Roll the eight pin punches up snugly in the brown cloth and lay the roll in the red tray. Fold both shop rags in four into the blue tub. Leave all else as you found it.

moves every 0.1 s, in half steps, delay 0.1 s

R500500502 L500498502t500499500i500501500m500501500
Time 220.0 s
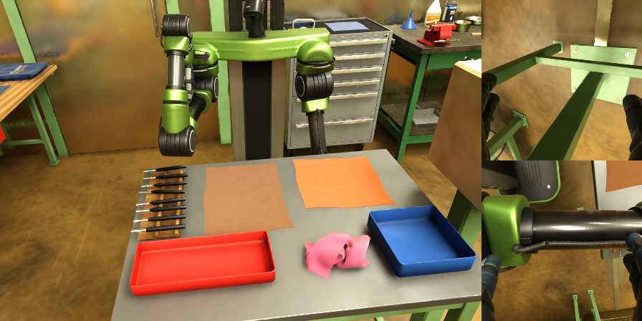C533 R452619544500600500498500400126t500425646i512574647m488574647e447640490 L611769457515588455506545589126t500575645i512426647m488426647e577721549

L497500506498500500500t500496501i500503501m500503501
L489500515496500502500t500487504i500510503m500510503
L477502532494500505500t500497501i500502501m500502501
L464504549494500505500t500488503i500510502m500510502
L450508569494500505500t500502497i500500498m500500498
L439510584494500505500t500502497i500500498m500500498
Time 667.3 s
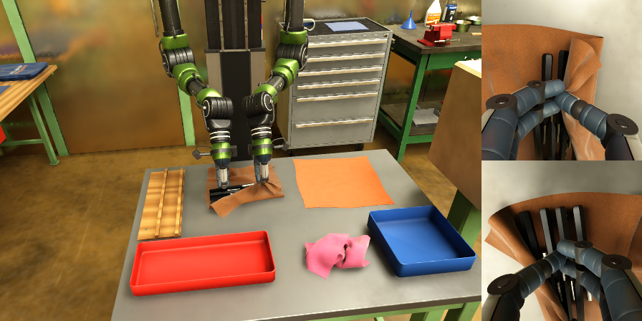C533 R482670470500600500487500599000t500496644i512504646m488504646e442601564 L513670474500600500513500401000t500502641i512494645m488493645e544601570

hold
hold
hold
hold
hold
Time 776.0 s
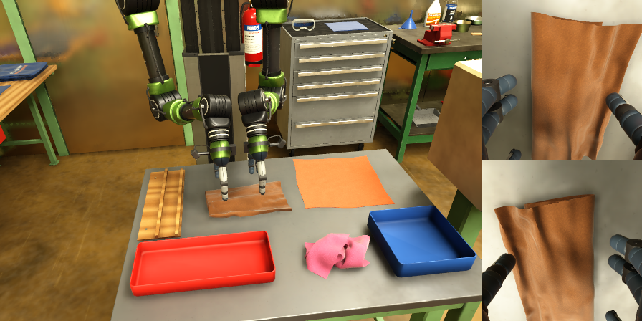C533 R482667465500600499485501599099t500441646i512558647m488557647e428636548 L509667470500600498516498401094t500556646i512445647m488445647e525638568

R496542502 L498540502502498500500
R498532502 L498534502
R498526502 L498526502
R498520500 L498520502t500496500i500503500m500503500
R498516502 L498516502t500501500i500499500m500500499
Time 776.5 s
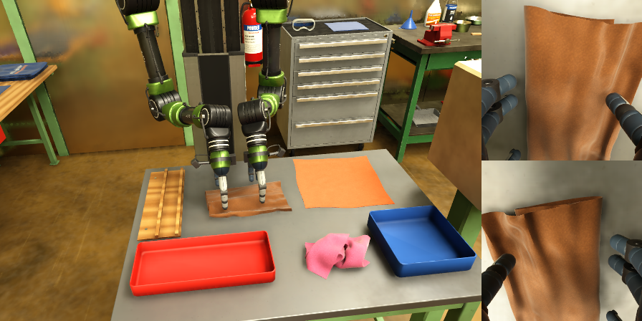C533 R482674465500600500486500599099t500441646i512558647m488557647e427636549 L509674470500600500517500401094t500556646i512445647m488445647e526638569

R498514502 L498514502t500495500i500504500m500504500
R500512502i500501500 L500512502t500501500i500499500m500499500
R500510502t500504500i500498500m500497500 L500508502
Rt500501500i500499500m500499500 L500506502t500502500i500499500
Rt500505500i500496500m500496500
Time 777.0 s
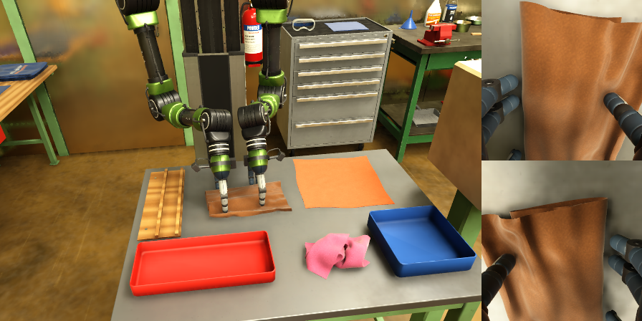C533 R482677465500600500486500599098t500442646i512558647m488557647e427636550 L509677470500600500517500401091t500555646i512446647m488447647e526638570

Rt500499500i500500499m500501500
Rt500498500
Ri500501500
hold
R498500502m500502500
hold
Li500500499
R498502502m500501499
hold
Li500499500
Rm500499500
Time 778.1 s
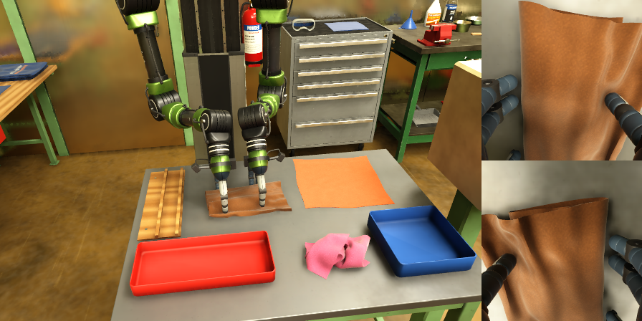C533 R482678465500600500486500599098t500442646i512557647m488558646e427636550 L509678470500600500517500401092t500555646i512446646m488446647e526638570

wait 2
Rt500501500i500499500m500497501 Lt500499500i500503501m500501500
Rt500505501i500496501m500495501 Lt500496500i500505501m500504500
Rt500509501i500493501m500492501 Lt500499500i500502500m500501500
Rt500509501i500492501m500492501 Lt500496500i500504500m500504500
R498502502t500506500i500494500 Lt500493500i500507500m500506500
Rt500507500i500493500m500493500 Lt500491500i500507500m500508500
R498504504i500493500m500493500 Lt500500499i500501500m500501500
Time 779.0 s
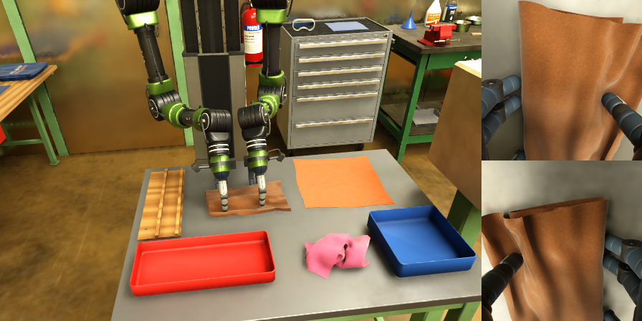C533 R482678465500600500486500599084t500450647i512551647m488551647e427636550 L509678470500600500517500401082t500550646i512451647m488451647e526638570

Rt500506500i500493500m500492500 Lt500502500i500498500
Rt500506499i500494500m500492500 Lt500501500i500499500m500501500
R498504504t500504499 L498500502t500499500
R498504504m500496500 Li500501500
Rt500499500i500499500m500498500 Lt500494500i500504500m500504500
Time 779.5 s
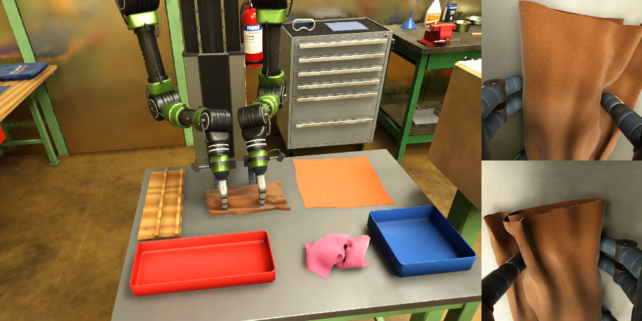C533 R481678465500600500486500599071t500457646i512544647m488545647e427636550 L509678470500600500517500401080t500549646i512453647m488452646e526638570

R498502504t500497500i500502500m500501500 Lt500491500i500507500m500507500
Rt500497500 Lt500490500i500508500m500508500
Rt500497500i500503500m500502500 Lt500490500i500507500m500510500
hold
R498502504t500503500i500498500m500498500 L498500504t500490499i500504500m500511500
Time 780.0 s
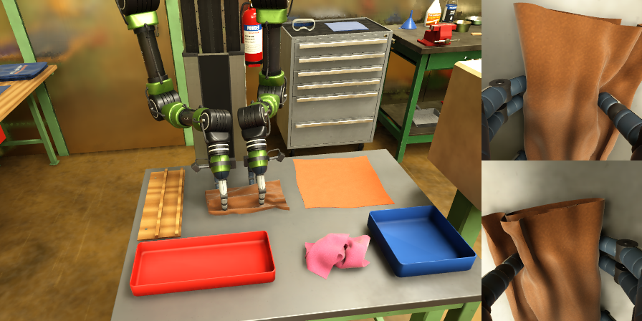C533 R481678466500600500486500599076t500452645i512545647m488546647e427636550 L509678470500600500517500401072t500545646i512460647m488453646e526638570

Rt500507500i500494500m500495500
Rt500511500i500492500m500492500 Lt500492500m500510500
R498502504i500492500 Lt500493500i500501500m500509500
Rt500510500i500492500m500492500 Lt500490500i500503500m500511500
Rt500510499i500492499m500492499 Lt500489499
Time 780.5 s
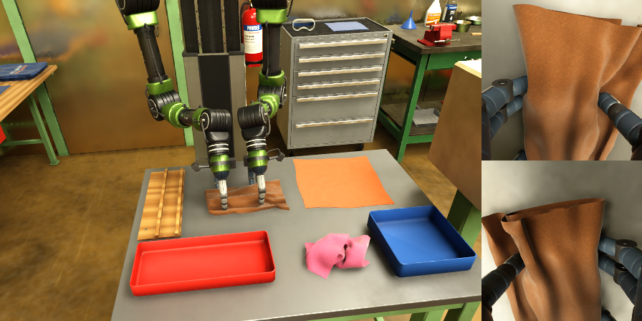C533 R481678466500600500486500599072t500455646i512543647m488545647e426636550 L509678470500600500517500401072t500546645i512461647m488452647e526638570

R500504504 L500500502
Rm500492500 L500500504i500503499
R499502506
Lm500513500
hold
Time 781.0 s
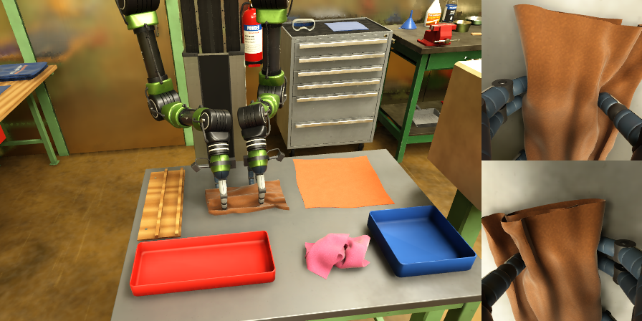C533 R481678466500600500486500599071t500455645i512542646m488544646e426636551 L509678471500600500517500401072t500546645i512462646m488451647e526638571

Li500503500
hold
hold
hold
hold
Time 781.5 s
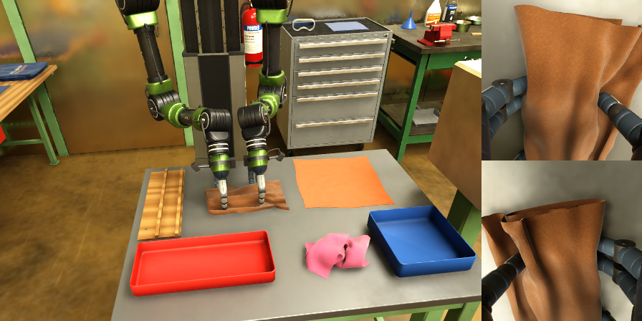C533 R481678466500600500486500599070t500455645i512542646m488544646e426637551 L509678471500600500517500401072t500545645i512462646m488451647e526638571

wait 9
Rt500511499
hold
Ri500492500
Rm500492500
hold
hold
hold
hold
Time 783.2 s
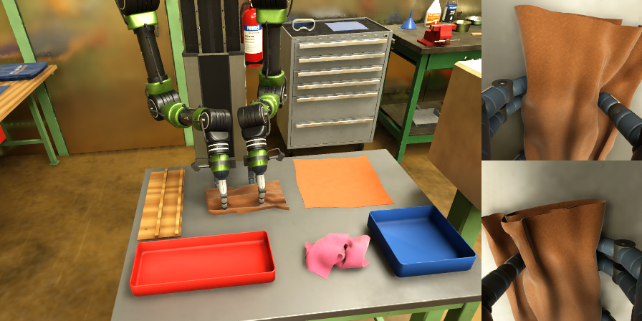C533 R481678466500600500486500599070t500455645i512542646m488543646e426636551 L509678471500600500517500401072t500546645i512462646m488451647e526638571

hold
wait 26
Lt500488500i500504500
Rt500514499i500490500m500490500 Lt500486499i500506499m500516499
Lt500485499
R500500504 L498498502
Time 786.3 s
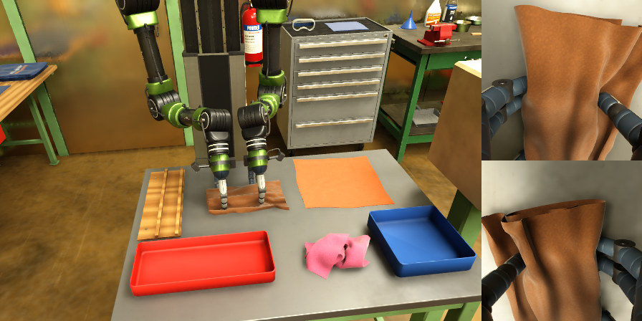C533 R481678466500600500486500599070t500456645i512542646m488543647e426636551 L509678471500600500517500401072t500546645i512462646m488451647e526638571

Ri500490499
R500498504 L498496502
Rm500489499
R500496502 L500496502
Ri500490499 L500496502
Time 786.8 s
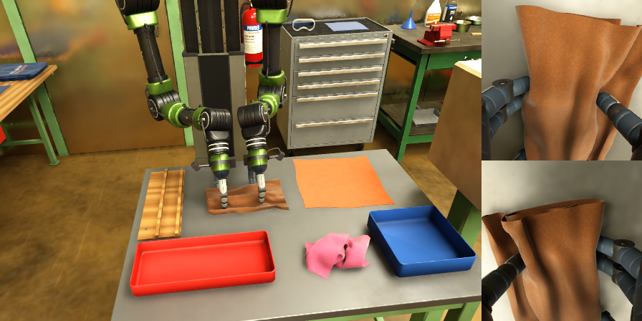C533 R481677466500600500486500599069t500456645i512541646m488543647e426637551 L509677471500600500517500401070t500545645i512462646m488452647e526638571

R498498502t500514498i500490499 Li500505500
R498496502t500513498i500490499m500489499 L498498502t500488498i500507500m500514499
Rt500511498i500490499m500490499 L498496502t500489499i500508500m500514499
R500494502t500511499i500491499m500490499 Lt500491499i500506500m500512499
R500494502t500509499 L500498502t500496500i500501500m500508500
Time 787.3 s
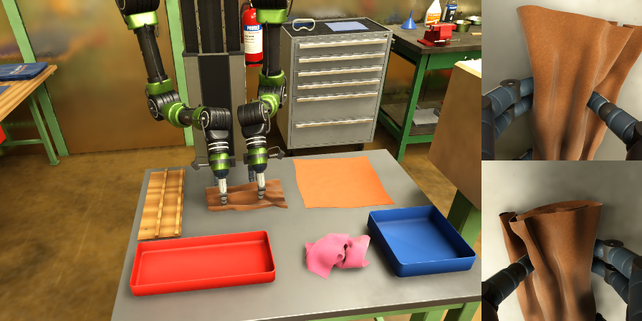C533 R481677467500600500486500599045t500468644i512530645m488533646e426636551 L509676471500600500517500401049t500533644i512471646m488463646e526638571

Rt500504500i500497500m500495500 Lt500496500i500501500m500508500
R500496502 L500500502t500495500i500502500m500508500
Rt500504500 L500500502t500494500i500503500m500509499
R500496502i500497500 L500498502
Lt500496500i500501500
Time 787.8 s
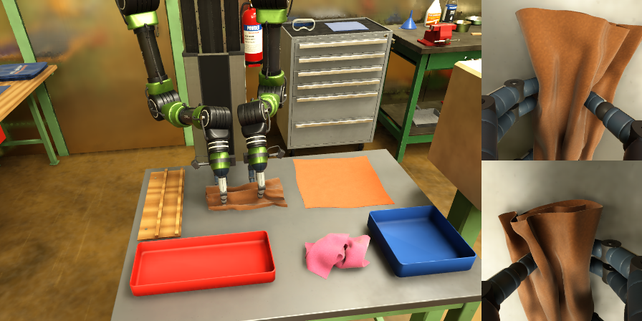C533 R481676467500600500486500599044t500469645i512528646m488531646e426636551 L509675471500600500517500401043t500530645i512474646m488466647e526638570

R500496502t500506499i500496500m500495499 L498498502i500501500
R498496502t500507499i500495500m500494499 Lt500496499
Rt500508498i500495499m500493499 L498498502
R498498502t500509498i500494499m500493499
Rt500509498i500493499m500492499 Lt500496500
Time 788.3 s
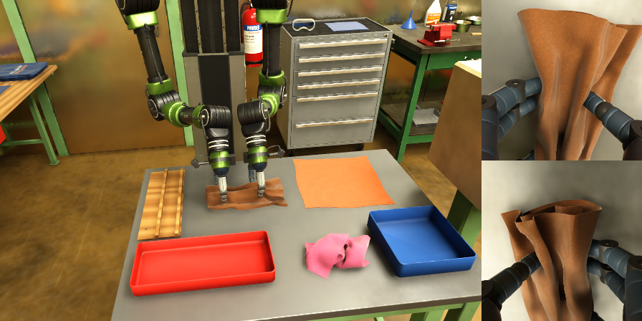C533 R481675467500600500486500599038t500472644i512526646m488529646e426636551 L509675471500600500517500401041t500529645i512474646m488467647e526638570

Rt500509498i500493499m500492499 Lt500495500i500501500m500507500
Rt500509498i500493498m500491498 Lt500494499i500503499m500506499
Rt500510498i500493498m500491498 Lt500493499i500504500m500507499
L500502502t500493499i500505500m500508499
Ri500493498 Lt500493499m500507499
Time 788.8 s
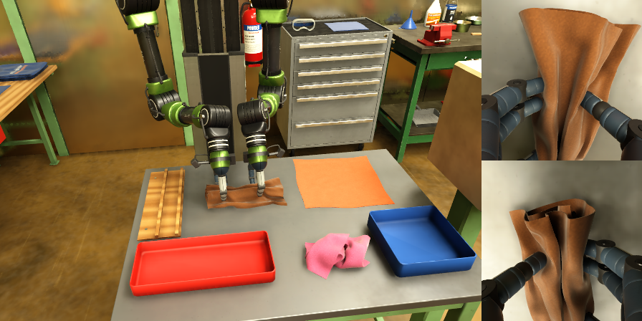C533 R481675467500600500486500599031t500476644i512523646m488526646e426636551 L509674471500600500517500401034t500526644i512476646m488473646e526638570

R498502502t500509498m500491498 Lt500496500i500502500m500504500
hold
Li500503499m500504499
Ri500492499 Lt500495499m500505499
hold
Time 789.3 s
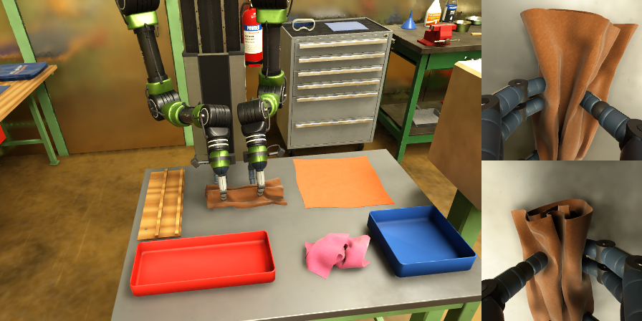C533 R481675467500600500486500599030t500477644i512523646m488525646e426636551 L509674471500600499517499401033t500526645i512477646m488474646e526638570

hold
Rt500509498i500492498
Rm500492499
hold
Rm500491498
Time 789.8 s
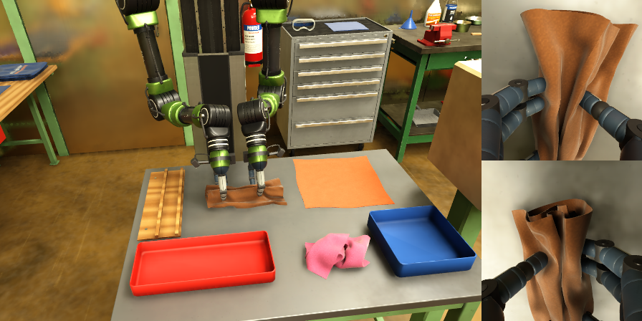C533 R481674467500600500486501599030t500477644i512523646m488525646e426636551 L509674471500600499517499401033t500525645i512477646m488475646e526638570

hold
hold
Ri500492498
hold
hold
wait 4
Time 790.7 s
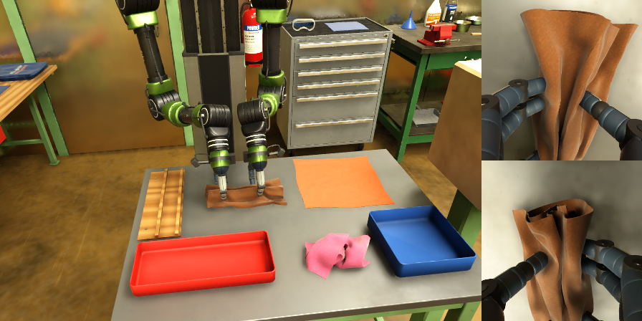C533 R481674467500600500486501599029t500477644i512522646m488524646e426636551 L509674471500600499517499401032t500525645i512477646m488475646e526638570

hold
hold
hold
hold
hold
hold
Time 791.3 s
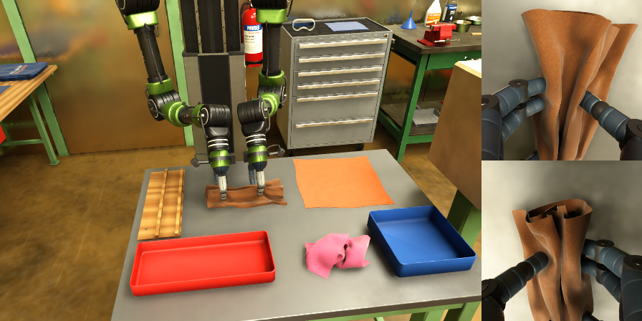C533 R481674467500600500486500599029t500477644i512522646m488524646e426636551 L509674471500600499517499401032t500525645i512477646m488475646e526638570

hold
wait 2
Rt500510498
hold
Rt500506499i500494499m500494499
Rt500503499i500496499m500496499
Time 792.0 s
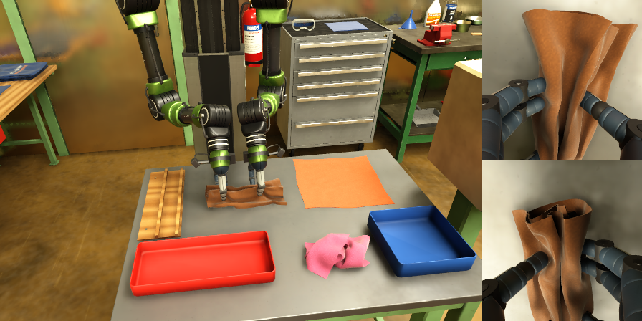C533 R481674467500600500486501599029t500477644i512523646m488524646e426636551 L509674471500600499517499401032t500525645i512477646m488475646e526638570

hold
Rt500505499i500495499m500495499
Rt500506499m500494499
Rt500507499i500494499m500493499
Rt500508498i500493498
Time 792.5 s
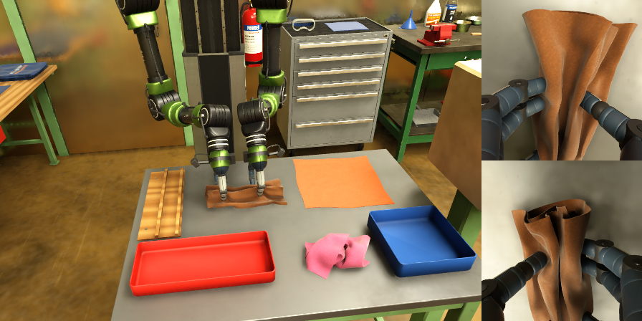C533 R481674467500600500486500599030t500476644i512522647m488525646e426636551 L509674471500600499517499401032t500525645i512477646m488475646e526638570

Rt500509498m500492498
Rt500510498i500492498
Rt500510497m500491497
Rt500510497i500491497
Rt500507499i500494499m500494499
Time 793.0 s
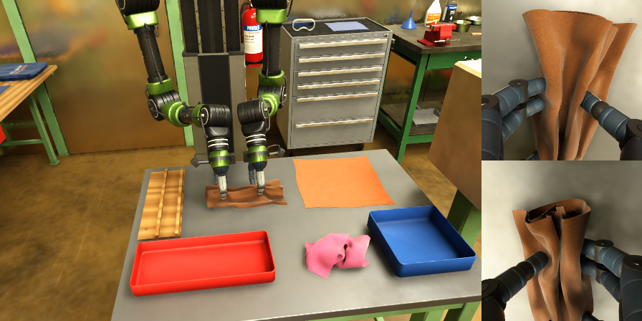C533 R481674467500600500486501599029t500477644i512522647m488524646e426636551 L509674471500600499517499401032t500525645i512477646m488475646e526638570

Rt500503500i500496499m500496500
hold
Rt500505499m500495499
Rt500507498i500494498m500494498
Rt500508498m500493498
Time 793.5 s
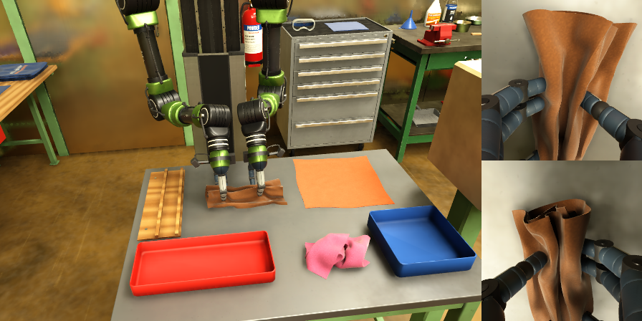C533 R481674467500600500486501599030t500476645i512522647m488525647e426636551 L509674471500600499517499401032t500525645i512477646m488475646e526638570

hold
Rt500508498i500493498m500493498
hold
hold
hold
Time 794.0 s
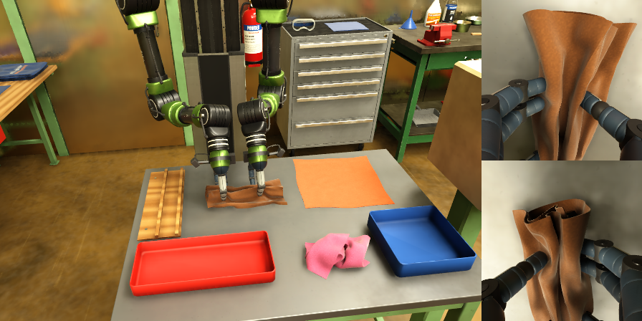C533 R481674467500600499486501599029t500476645i512522646m488524646e426636551 L509674471500600499517499401032t500525645i512477646m488475646e526638570

Rt500509498m500492498
hold
hold
hold
Rt500508498m500493498
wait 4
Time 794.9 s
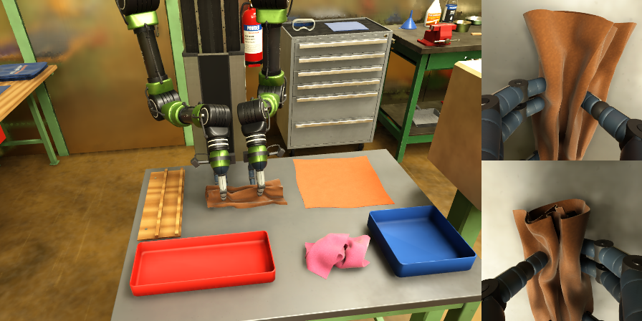C533 R481674467500600499486501599029t500477645i512522646m488524646e426636551 L509674471500600499517499401032t500525645i512477646m488475646e526638570

hold
hold
hold
hold
hold
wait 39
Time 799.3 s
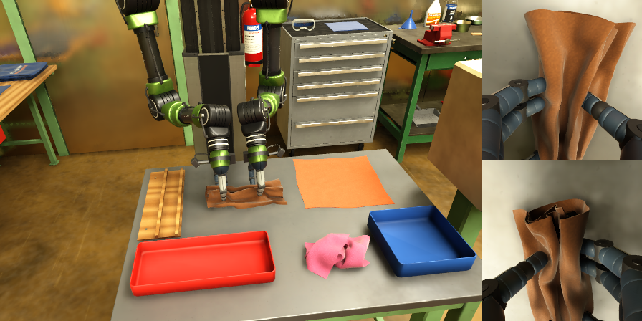C533 R481674467500600499486501599029t500477645i512522646m488524646e426636551 L509674471500600499517499401032t500525645i512477646m488475646e526638570

hold
hold
hold
hold
hold
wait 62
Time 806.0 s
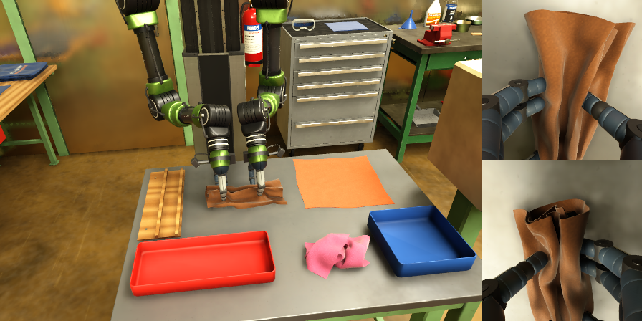C533 R481674467500600499486501599029t500477645i512522646m488524646e426636551 L509674471500600499517499401032t500525645i512477646m488475646e526638570

hold
hold
hold
hold
hold
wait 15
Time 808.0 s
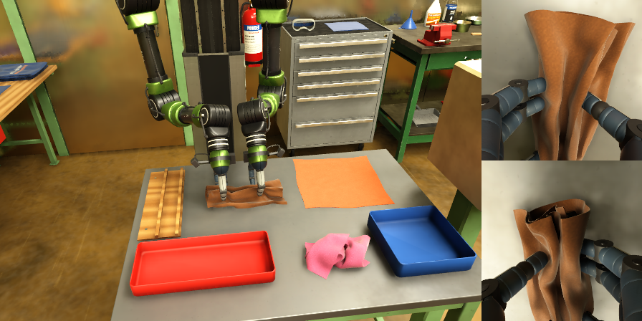C533 R481674467500600499486501599029t500477645i512522646m488524646e426636551 L509674471500600499517499401032t500525645i512477646m488475646e526638570

hold
hold
hold
hold
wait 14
Rt500510497i500492498m500491498 L500502502
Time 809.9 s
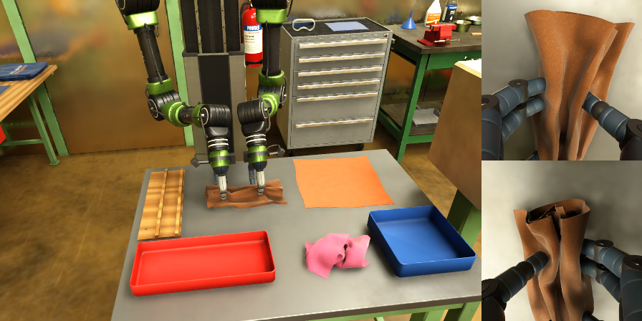C533 R481674467500600499486501599029t500477645i512522646m488524646e426636551 L509674471500600499517499401032t500525645i512477646m488475646e526638570

R500504502t500516494i500487496m500486496 L500500502
Rt500518494i500485496m500485496
R498504502t500512496i500489496m500489497 L500498502
R498504504t500505499i500493498m500493498 L500498502t500495499i500503499m500505499
R498504504t500500501i500497500m500497500 L500496502t500494499i500504499m500505499
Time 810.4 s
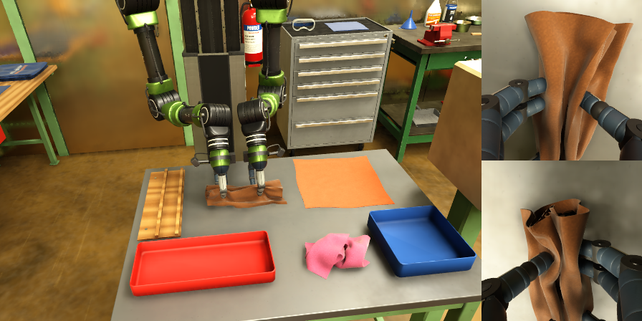C533 R481674466500600499486501599021t500482643i512519646m488521646e427636550 L509674471500600500517500401031t500524644i512477646m488476646e526638570

R498502504i500498500m500498500 Lt500494499i500505500m500506499
Ri500497499 L498496502t500493498i500505499m500507498
R498500502t500504500i500496499m500496499 L498496502t500493498i500506499m500508498
R498498502t500505499i500495499m500495499 Lt500497500i500503500m500504500
Rt500506499i500495499m500494499 L500496502t500498500i500503500m500504500
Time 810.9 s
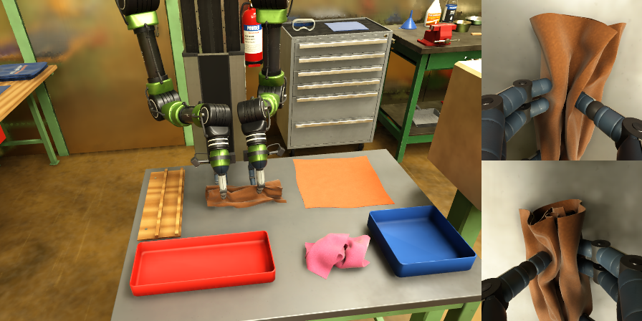C533 R481674467500600500486500599023t500480644i512519646m488521646e427636551 L509673471500600500517500401019t500518643i512482645m488480645e526638570

R498498502t500507498i500494498m500493498 Lt500497500i500503500m500504500
R498498502t500508498i500493498m500493498 Lt500495499i500504499m500505499
R498498502t500508497i500493498m500492498 L498498502t500494499i500505499m500506499
Rt500508497i500493498m500492498 Lt500493498i500506498m500507498
Rt500508497i500492498m500492498 L498498500t500494498i500506498m500507498
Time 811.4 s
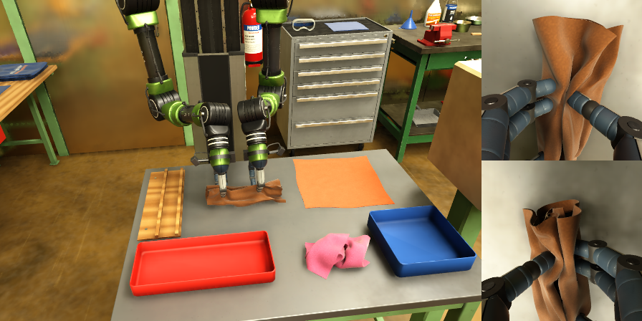C533 R481673467500600500486500599014t500485643i512515645m488517646e427636550 L509673471500600500517500401011t500513643i512486645m488485645e526638570

R500500500t500507498i500493498m500492498 L500498500t500494498i500505499m500506498
R500498500t500506499i500494499m500493498 Lt500495499i500505499m500505499
Rt500506498i500494498m500492497 L500498502t500495499i500505499m500505499
Rt500507498i500493498m500492498 Lt500495499i500505499m500505499
Rt500508497i500492497m500491497 Lt500494498i500506499m500506498
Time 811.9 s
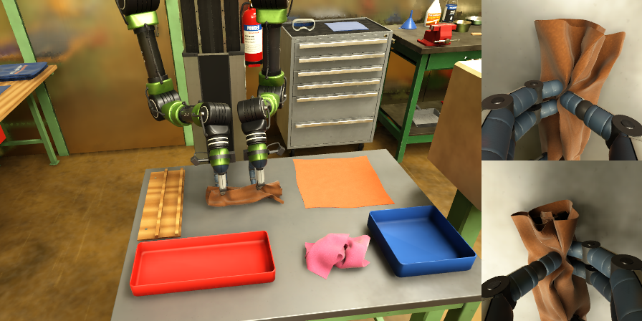C533 R481673467500600500486500599002t500492641i512509644m488512644e427636550 L509673471500600500517500401000t500507641i512492644m488491644e526638570

Rt500509497i500492497m500491497 Lt500493497i500507498m500507498
Rt500510496i500491496m500490496 Lt500492496i500508497m500508497
Ri500490496m500489496 Lt500491496i500508497m500508497
Lt500490496i500509497m500509497
Rt500507497i500492497m500491497 Lt500490495i500509496
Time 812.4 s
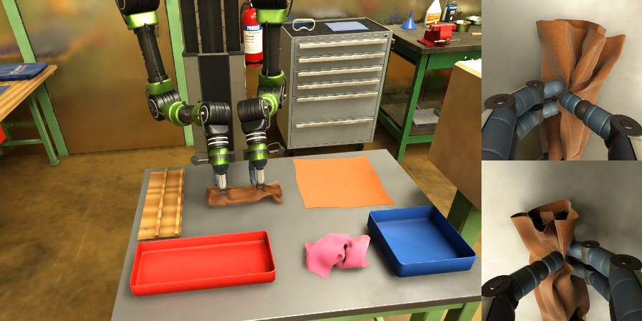C533 R481673467500600500486500599000t500493641i512509645m488511645e427636550 L509673471500600500517500401000t500506642i512493644m488493644e526638570

Rt500503499i500495498m500494498 Lt500489495i500510496m500509496
Rt500500501i500497500m500497500 Lm500510496
Rt500501500i500497499m500496499
Rt500503499i500495498m500495498
Rt500505498m500494498
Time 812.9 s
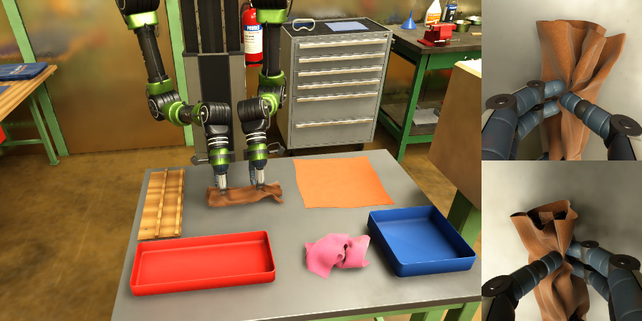C533 R481673467500600500486500599001t500492643i512508645m488511645e427636550 L509673471500600500517500401000t500506642i512494645m488493645e526638570

Rt500506498i500494498m500493498
hold
Rt500507497i500493497m500492497 Lt500488495
Rt500508497i500492497m500491497
Rt500509496i500491496m500490496 Lt500488494i500510495
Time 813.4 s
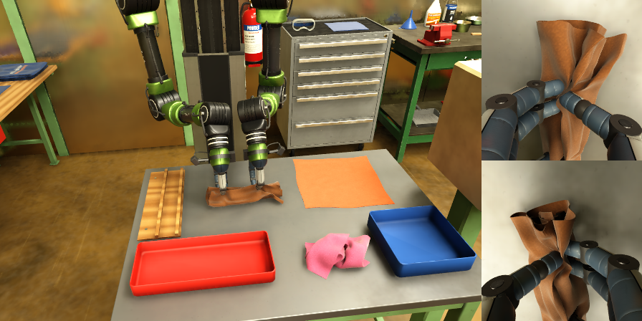C533 R481673467500600500486500599000t500493643i512508645m488510645e427636550 L509673471500600500517500401000t500506642i512494645m488493645e526638570

Rt500510495m500490496 Lt500488494i500511495m500511495
Ri500491496m500489496
Rt500509496
Rt500505499i500494498m500493498
Rt500501500i500497499m500496499
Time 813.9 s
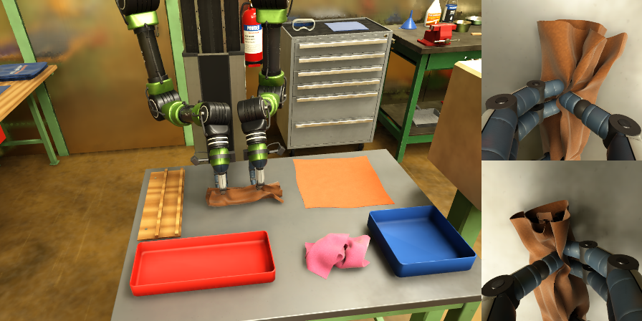C533 R481673467500600500486500599000t500494642i512507645m488510645e427636550 L509673471500600500517500401000t500506643i512493645m488493645e526638570

Rt500499501i500499500m500498500 Lt500481489i500517492m500516492
Rt500501500i500498499m500497499 Lt500476485i500521489m500520489
Ri500497499m500496499 Lt500476484m500521489
Rt500503499i500496499m500495498
Rt500504499m500494498
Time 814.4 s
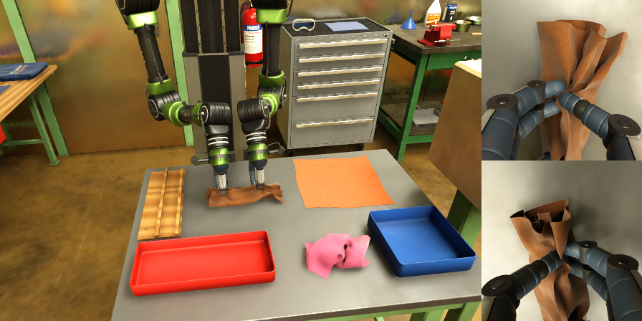C533 R481673466500600500486500599000t500493643i512507645m488510646e427636550 L509673471500600500517500401000t500505642i512494645m488494645e526638570

R498500502t500505498i500495498 L498498502
R498498502t500506498m500493498 L498496502
R498496502t500507497i500494497m500492497 L498494502
R500494502t500508497i500493497 L500492502
R500490502t500508496i500492497m500492496 L500490502
